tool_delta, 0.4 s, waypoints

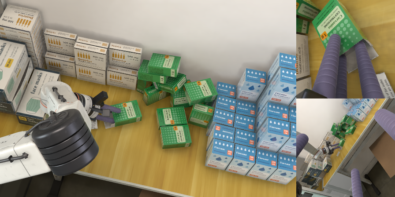R 1 955 -78, 51 7 86, 85 10 -51, 116. L -11 1201 658, 68 71 21, -9 35 -93, 29. Camera 1234, 8 85 52, 100 -9 0

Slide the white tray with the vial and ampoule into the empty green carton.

L499500463498498500501
